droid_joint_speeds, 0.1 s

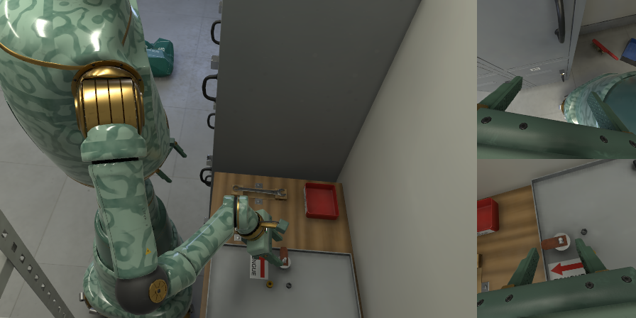R joints -3 50 -34 113 21 -72 -89, 378 -343 949, 58 -18 -80, -31 -95 0, 62. L joints -20 6 -13 56 -77 6 -132, 187 192 688, 54 -21 -81, -62 -76 -21, 110. Torso joints 531. Base. Camera 69 -761 1888, 23 60 -76, 96 -26 9

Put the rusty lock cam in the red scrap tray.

[0.03, -0.04, -0.02, -0.03, -0.01, -0.01, -0.01, 0.43, 0.00, 0.00, 0.00, 0.00, 0.00, 0.00, 0.00, 0.00, 0.000, 0.000, 0.000, 0.00]
